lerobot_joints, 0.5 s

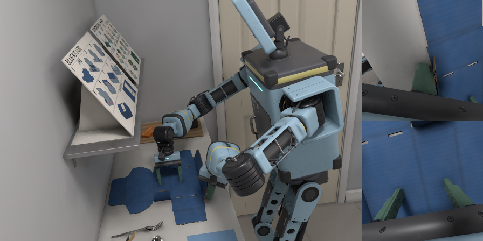R joints 66 14 -70 75 66 -79 -35, 487 -10 887, 0 26 -96, 100 0 0, 80. L joints 85 40 -109 127 -130 75 -24, 338 148 893, 25 0 -97, 84 -51 22, 0. Torso joints 516. Base. Camera 456 1231 1759, -4 -90 -43, -99 9 -11
{"right_j1.pos": 66.0, "right_j2.pos": 13.6, "right_j3.pos": -70.0, "right_j4.pos": 75.0, "right_j5.pos": 66.0, "right_j6.pos": -79.5, "right_j7.pos": -35.3, "right_grip.pos": 73, "left_j1.pos": 85.0, "left_j2.pos": 39.8, "left_j3.pos": -109.3, "left_j4.pos": 126.8, "left_j5.pos": -129.9, "left_j6.pos": 75.5, "left_j7.pos": -24.4, "left_grip.pos": 0, "t1.pos": 516.0, "forward.pos": 0.0, "left.pos": 0.0, "turn_left.pos": 0.0}

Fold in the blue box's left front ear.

{"right_j1.pos": 65.5, "right_j2.pos": 13.5, "right_j3.pos": -70.4, "right_j4.pos": 74.5, "right_j5.pos": 65.5, "right_j6.pos": -78.8, "right_j7.pos": -35.8, "right_grip.pos": 73, "left_j1.pos": 84.7, "left_j2.pos": 40.7, "left_j3.pos": -104.7, "left_j4.pos": 116.5, "left_j5.pos": -122.4, "left_j6.pos": 62.4, "left_j7.pos": -34.6, "left_grip.pos": 0, "t1.pos": 515.2, "forward.pos": 0.1, "left.pos": 0.0, "turn_left.pos": 0.0}
